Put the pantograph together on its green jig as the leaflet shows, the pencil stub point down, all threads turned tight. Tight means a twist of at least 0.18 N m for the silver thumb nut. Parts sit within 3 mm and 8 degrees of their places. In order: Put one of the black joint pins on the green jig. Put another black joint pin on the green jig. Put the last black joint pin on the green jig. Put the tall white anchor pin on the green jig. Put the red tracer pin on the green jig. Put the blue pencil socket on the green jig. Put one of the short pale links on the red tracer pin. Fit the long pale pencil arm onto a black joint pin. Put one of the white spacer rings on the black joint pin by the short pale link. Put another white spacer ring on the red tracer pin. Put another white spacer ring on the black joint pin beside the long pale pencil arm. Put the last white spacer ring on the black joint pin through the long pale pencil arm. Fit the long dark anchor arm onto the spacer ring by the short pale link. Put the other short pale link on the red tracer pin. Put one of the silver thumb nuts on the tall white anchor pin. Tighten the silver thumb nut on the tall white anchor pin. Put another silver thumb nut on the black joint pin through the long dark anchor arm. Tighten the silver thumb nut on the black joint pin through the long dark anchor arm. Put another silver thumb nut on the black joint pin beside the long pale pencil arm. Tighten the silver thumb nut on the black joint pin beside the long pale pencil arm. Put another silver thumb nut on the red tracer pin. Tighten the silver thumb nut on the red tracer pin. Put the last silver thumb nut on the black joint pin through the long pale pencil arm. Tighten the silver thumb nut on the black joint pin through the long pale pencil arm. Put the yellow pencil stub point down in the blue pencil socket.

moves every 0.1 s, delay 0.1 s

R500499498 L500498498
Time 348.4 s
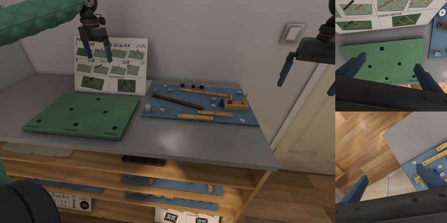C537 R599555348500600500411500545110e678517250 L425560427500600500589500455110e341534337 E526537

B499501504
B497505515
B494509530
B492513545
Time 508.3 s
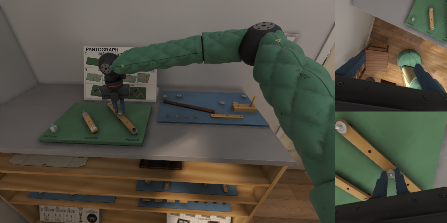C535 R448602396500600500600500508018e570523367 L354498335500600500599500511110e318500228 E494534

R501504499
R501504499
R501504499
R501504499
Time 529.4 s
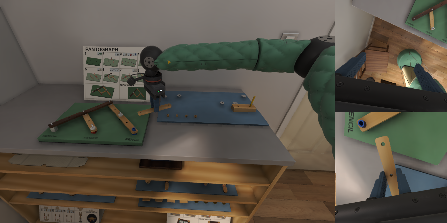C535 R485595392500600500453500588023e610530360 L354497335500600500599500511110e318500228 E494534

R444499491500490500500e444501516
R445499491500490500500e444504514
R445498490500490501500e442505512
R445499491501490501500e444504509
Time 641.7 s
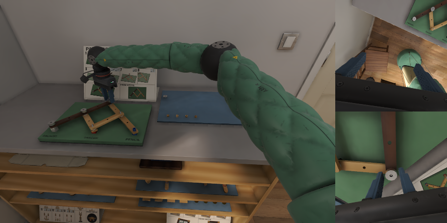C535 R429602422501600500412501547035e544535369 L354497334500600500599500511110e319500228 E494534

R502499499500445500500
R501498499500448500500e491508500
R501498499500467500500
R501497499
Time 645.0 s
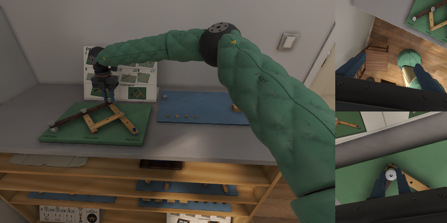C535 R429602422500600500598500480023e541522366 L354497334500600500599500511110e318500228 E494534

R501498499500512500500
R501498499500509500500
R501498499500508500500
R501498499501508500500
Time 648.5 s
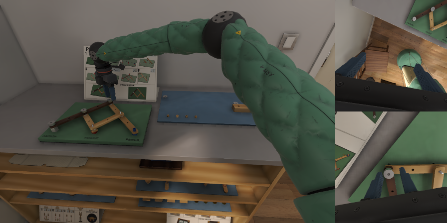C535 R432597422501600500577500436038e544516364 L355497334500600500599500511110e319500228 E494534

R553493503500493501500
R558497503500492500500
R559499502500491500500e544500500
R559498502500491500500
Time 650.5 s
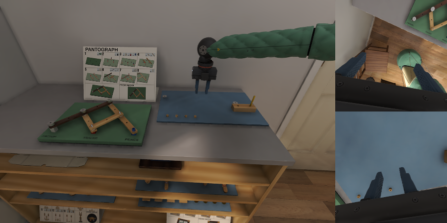C535 R548594429500600501600500491038e638517341 L353497335500600500599500511110e317500228 E494534

R560499502500491500500
R559499503500491500500
R558499504500492500500
R555502503500492499500e518508485
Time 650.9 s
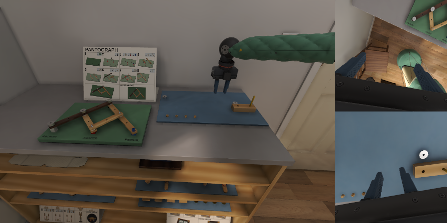C535 R572594431499600501600501504038e651522331 L353497335500600500599500511110e317500228 E494534

R545507502500493499500
R536513501500495500500
R523519500500497500500
R512520500
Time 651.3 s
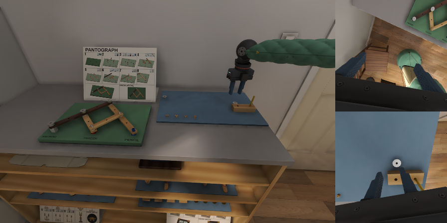C535 R593598432499600500599501514038e660527324 L353497335500600500599500511110e317501228 E494534

R504517499
R501511499
R500504499
R500500499
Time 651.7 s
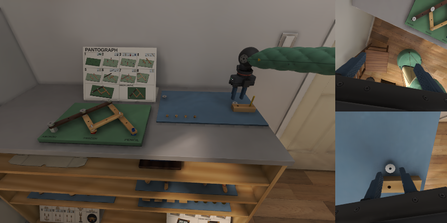C535 R595605432500600500599500515038e660529324 L353497335500600500599500511110e317500228 E494534

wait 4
R500499499
hold
R500499499
hold
hold
R500502499
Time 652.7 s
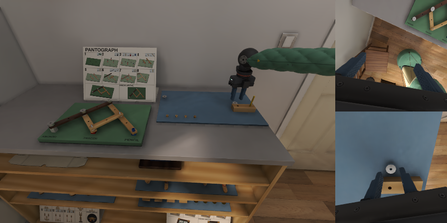C535 R594605432500600501599500515038e660529325 L353497335500600500599500511110e317501228 E494534

R500507499
R500512499
R501515500
R501513500
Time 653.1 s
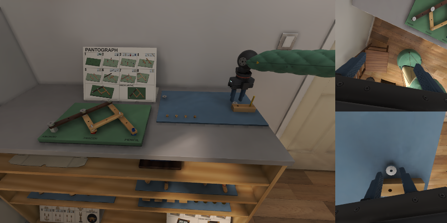C535 R594608432500600501599500515038e660530325 L353497335500600500599500511110e317501228 E494534

R500508499
R500504498
hold
R501499499
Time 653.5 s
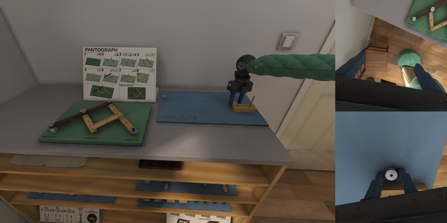C535 R594613432500600501599500515038e660532326 L353497335500600500599500511110e317501228 E494534

hold
R500499499500500500462
R500499499
hold
hold
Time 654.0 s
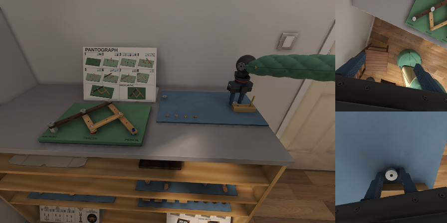C535 R594613432500600500599500515032e660532326 L353497335500600500599500511110e317501228 E494534

hold
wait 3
R501493499e495496504
R500487499
R500476499
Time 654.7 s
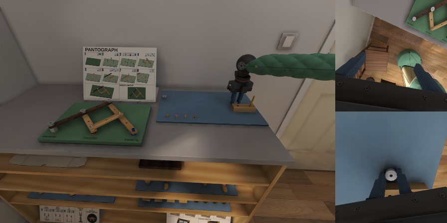C535 R594611432500600500599500515025e660531326 L353497335500600500599500511110e317500228 E494534

R499468499
R494464497500497500500
R486467495500494500500
R474474491500488500500e489489508
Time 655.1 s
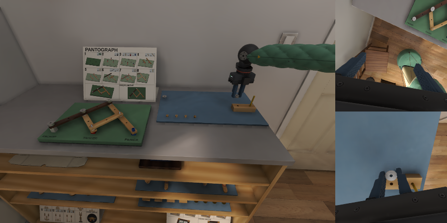C535 R592599431500600501598500517025e660528324 L353497335500600500599500511110e317500228 E494534

R465485487500483500500e486490512
R456492484500479500500e484494515
R452497483500477500500e482496517
R450499482499476500500e480498519
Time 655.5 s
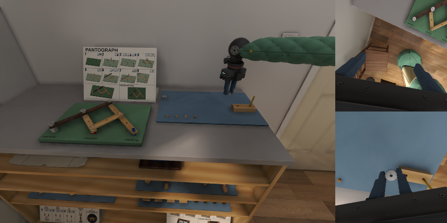C535 R574594426500600501589499545025e655523328 L353497335500600500599500511110e317501228 E494534

R449498481499475501500e478497520
R449498481500475501500e477497520
R450499481500476501500e476498520
R449499481500476501500e474500522
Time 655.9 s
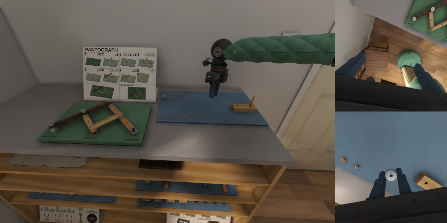C535 R555594419500600500571500571025e649521333 L353497335500600500599500511110e317500228 E494534

R451499482500476500500e473500522
R449499481500475500500e470499523
R449499482500475500500e468499523
R450499482500476501500e467499522
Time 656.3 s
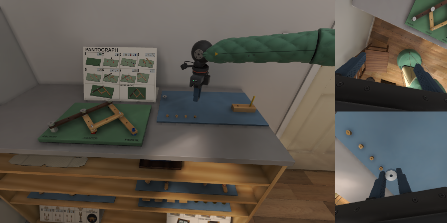C535 R534594412500600500543500591025e640520341 L353497335500600500599500511110e317500228 E494534

R450499481500476501500e465499522
R450498482500476501500e464500522
R451498482500476500500e462502522
R449499481500475500500e460503522
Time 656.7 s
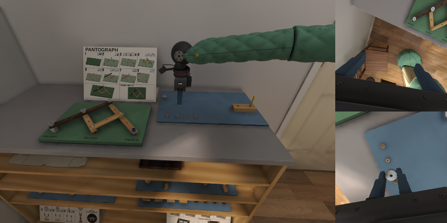C535 R513594405500600500509500600025e628518348 L353497335500600500599500511110e317500228 E494534

R450499481500476501500e458503521
R450498482500476501500e459502519
R451499482500476501500e456505519
R450499482500476500500e455505518
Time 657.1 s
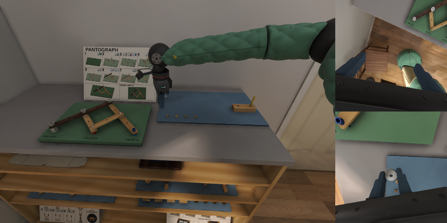C535 R492594398500600500474500596025e613518356 L354497335500600500599500511110e318500228 E494534

R451499482500476500500e453506517
R450498481500476500500e453505515
R450499481500476501500e452507514
R449498481500475501500e451509513
